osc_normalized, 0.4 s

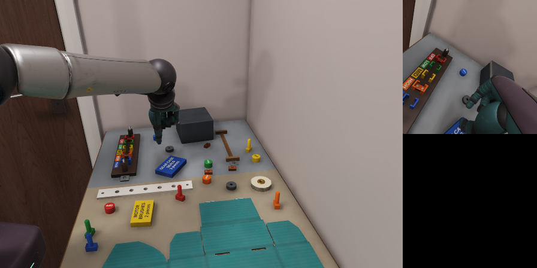R 347 446 91, -6 -1 -100, -21 98 1, 9, tips 15 30 125, 15 64 125, 7 43 74, -10 40 66, -21 39 59. Base. Camera 605 -289 483, -16 88 -45, 99 17 -3

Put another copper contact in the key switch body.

[0.631, -0.025, -0.042, -0.001, 0.006, -0.066, 0.81, 0.000, 0.000, 0.000, 0.000, 0.000, 0.000, 0.000, 0.000, 0.000, 0.000, 0.000, 0.000, 0.000, 0.000, 0.000, 0.000, 0.000, 0.000]
